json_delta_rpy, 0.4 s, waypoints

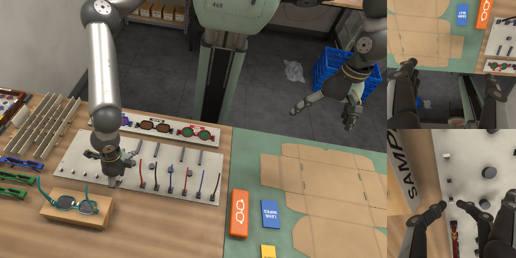R 648 -289 34, -1 0 -100, -100 1 1, 18, tips 0 -19 145, 23 102 130, 0 17 146, -23 102 129. L 486 291 327, 0 0 -100, 0 -100 0, 126, tips 0 76 145, 23 -74 147, 0 -74 147, -23 -74 147. Base. Camera 991 -34 815, -61 -4 -79, -16 98 8

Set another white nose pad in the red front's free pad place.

{"right": {"position": {"x": -0.5, "y": 0.5, "z": -5.8}, "thumb": {"thumb_x": 0.0, "thumb_y": 0.0, "thumb_z": -0.1}, "index": {"index_x": 0.0, "index_y": 0.5, "index_z": 0.0}, "middle": {"middle_x": 0.0, "middle_y": -0.4, "middle_z": 0.0}, "ring": {"ring_x": 0.0, "ring_y": -0.1, "ring_z": 0.4}}, "left": {"position": {"x": 0.0, "y": -0.1, "z": 0.0}}, "base": {"forward": 0.0, "left": 0.1, "turn_left": 0.0}}
